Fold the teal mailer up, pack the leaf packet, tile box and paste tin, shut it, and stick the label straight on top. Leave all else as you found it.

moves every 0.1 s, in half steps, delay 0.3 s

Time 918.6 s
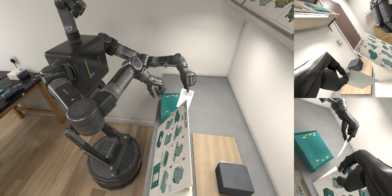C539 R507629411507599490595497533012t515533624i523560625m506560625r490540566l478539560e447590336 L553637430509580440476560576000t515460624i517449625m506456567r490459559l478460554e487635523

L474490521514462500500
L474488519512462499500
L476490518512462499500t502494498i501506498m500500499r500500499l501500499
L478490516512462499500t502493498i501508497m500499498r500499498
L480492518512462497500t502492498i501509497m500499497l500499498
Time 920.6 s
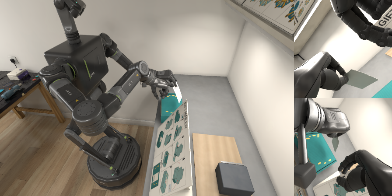C539 R514636415506600492590498543012t515533624i523560625m506560625r490540566l478539560e450593339 L537639446566575505426564519000t516459624i517449625m506455563r490457556l478459551e470654518

R574574540506464505500 L479532506499468476500t501497499i500504499m500500501r500501501l501500501e475518469
R568568538506468505500 L483544506500470478500m500500502r500501502l501500502e478514476
R544544525504480500500 L489554505500480486500m500500503r500501502
R517516510502492498500 L496556504501492494500t502496499r500501502
L498546502500498498500l500501501
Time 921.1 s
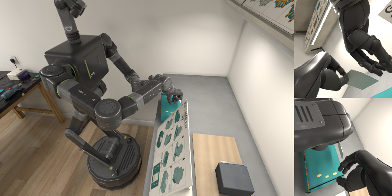C539 R533656426500600498573501568012t515533624i523560625m506560625r490540566l478539560e460604353 L533646448576560524438579499000t516460624i517449626m506455564r490457556l478459552e462660510

L496536500
L488526499
L480522500
L476522501
L475524503
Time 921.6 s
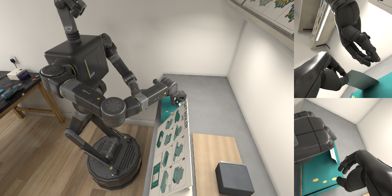C539 R537660428500600500569500573012t515533624i523560625m506560625r490540566l478539560e463608359 L532658449577556529443582495000t516461624i517449625m506455566r490459559l478460554e458662509

L479524504
L482524502
L488514501
hold
hold
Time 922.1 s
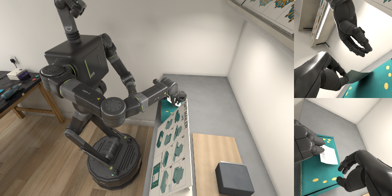C539 R537660428500600500569500573012t515533624i523560625m506560625r490540566l478539560e462608359 L527664449577556529442582495000t516461624i517449625m506455566r490459559l478460554e454664510

hold
hold
hold
R498496502 L498498504
R500496502 L496498504
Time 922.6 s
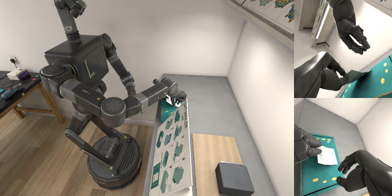C539 R537660428500600500569500573012t515533624i523560625m506560625r490540566l478539560e462608359 L526666449577556529442582495000t516461624i517449625m506455566r490459559l478460554e453665510

hold
R498498502
hold
hold
R507508527500488500500 L498502502
R518516554500476500500 L496508502500502500500t501495499m500501501e503498506
